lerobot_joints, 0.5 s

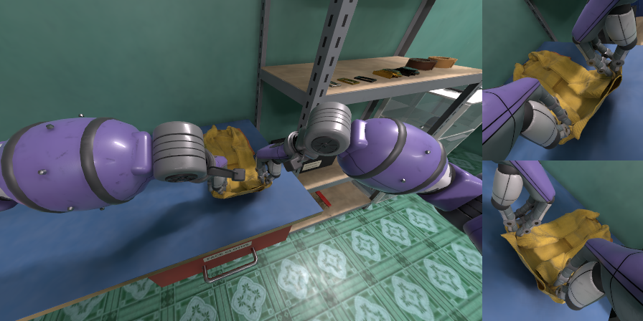R joints 82 58 -44 129 59 -81 35, 476 -166 852, -5 0 -100, 91 41 -5, 0, tips 15 46 121, 22 55 125, 4 54 124, -13 50 122. L joints 121 27 -90 120 54 -79 76, 473 -33 852, -5 0 -100, -93 35 5, 0, tips 16 -47 121, 22 -57 126, 2 -54 124, -13 -50 122. Torso joints 303. Base. Head -14 41. Camera 200 -21 1192, 73 -19 -66, -25 -97 0
{"right_j1.pos": 82.2, "right_j2.pos": 57.9, "right_j3.pos": -44.1, "right_j4.pos": 129.0, "right_j5.pos": 59.4, "right_j6.pos": -80.5, "right_j7.pos": 34.7, "right_grip.pos": 0, "right_thumb_x.pos": 15.3, "right_thumb_y.pos": 46.0, "right_thumb_z.pos": 121.3, "right_index_x.pos": 21.6, "right_index_y.pos": 54.7, "right_index_z.pos": 125.1, "right_middle_x.pos": 3.6, "right_middle_y.pos": 54.0, "right_middle_z.pos": 124.4, "right_ring_x.pos": -12.6, "right_ring_y.pos": 49.8, "right_ring_z.pos": 122.0, "left_j1.pos": 121.2, "left_j2.pos": 26.8, "left_j3.pos": -90.2, "left_j4.pos": 120.1, "left_j5.pos": 53.9, "left_j6.pos": -79.5, "left_j7.pos": 76.2, "left_grip.pos": 0, "left_thumb_x.pos": 16.3, "left_thumb_y.pos": -46.5, "left_thumb_z.pos": 121.4, "left_index_x.pos": 22.0, "left_index_y.pos": -57.5, "left_index_z.pos": 125.8, "left_middle_x.pos": 2.4, "left_middle_y.pos": -54.1, "left_middle_z.pos": 124.4, "left_ring_x.pos": -12.6, "left_ring_y.pos": -49.9, "left_ring_z.pos": 121.6, "t1.pos": 302.7, "forward.pos": 0.0, "left.pos": 0.0, "turn_left.pos": 0.0, "pan.pos": -14.4, "tilt.pos": 41.2}

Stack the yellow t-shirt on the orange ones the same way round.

{"right_j1.pos": 91.4, "right_j2.pos": 52.6, "right_j3.pos": -43.0, "right_j4.pos": 120.5, "right_j5.pos": 67.4, "right_j6.pos": -88.8, "right_j7.pos": 31.1, "right_grip.pos": 0, "right_thumb_x.pos": 20.2, "right_thumb_y.pos": 77.5, "right_thumb_z.pos": 101.5, "right_index_x.pos": 19.3, "right_index_y.pos": 30.8, "right_index_z.pos": 113.0, "right_middle_x.pos": 4.4, "right_middle_y.pos": 43.9, "right_middle_z.pos": 119.0, "right_ring_x.pos": -12.6, "right_ring_y.pos": 50.5, "right_ring_z.pos": 122.0, "left_j1.pos": 126.0, "left_j2.pos": 26.3, "left_j3.pos": -86.0, "left_j4.pos": 112.7, "left_j5.pos": 65.8, "left_j6.pos": -79.3, "left_j7.pos": 68.4, "left_grip.pos": 0, "left_thumb_x.pos": 20.4, "left_thumb_y.pos": -78.3, "left_thumb_z.pos": 101.3, "left_index_x.pos": 19.2, "left_index_y.pos": -32.3, "left_index_z.pos": 113.3, "left_middle_x.pos": 4.5, "left_middle_y.pos": -42.5, "left_middle_z.pos": 118.5, "left_ring_x.pos": -12.6, "left_ring_y.pos": -50.3, "left_ring_z.pos": 121.6, "t1.pos": 301.3, "forward.pos": 0.1, "left.pos": 0.0, "turn_left.pos": 0.0, "pan.pos": -14.4, "tilt.pos": 41.2}
